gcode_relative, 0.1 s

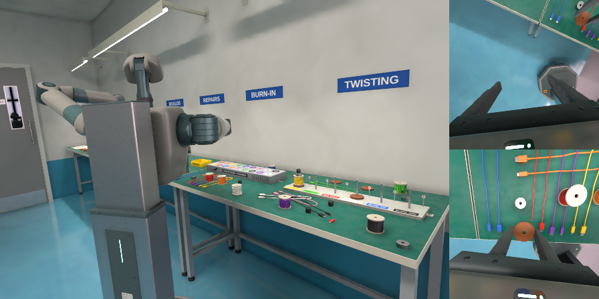R 620 152 74, 0 0 -100, -58 -81 0, 56. L 430 448 283, 0 0 -100, 0 -100 0, 128. Base. Camera -846 -619 456, 94 31 -16, 31 -95 -6

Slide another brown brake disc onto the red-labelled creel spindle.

T1 G91 G1 X-3.2 Y-19.3 Z10.9 A0.0 B0.0 C0.0 S45.5
